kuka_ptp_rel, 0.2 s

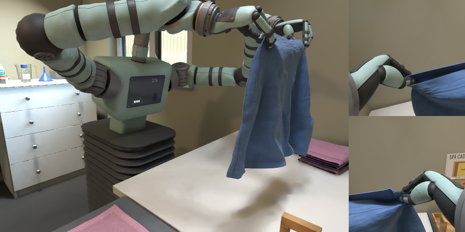R joints 114 74 -75 98 -131 45 -85, 678 -135 409, 45 70 -55, 89 -35 28, 0, tips 12 32 105, 19 42 105, 2 40 105. L joints 91 46 -25 94 68 -96 97, 677 114 414, 49 -43 -76, -87 -24 -43, 0, tips 15 -36 104, 18 -42 105, 4 -35 104. Torso joints 150. Base. Camera 863 -608 366, -66 71 -23, 73 68 1

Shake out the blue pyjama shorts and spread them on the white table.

R: PTP_REL {A1 -1.67, A2 -3.07, A3 0.09, A4 -4.58, A5 -3.19, A6 -1.86, A7 1.55}
L: PTP_REL {A1 -0.34, A2 -2.07, A3 -0.97, A4 -4.17, A5 -6.11, A6 5.76, A7 -2.92}
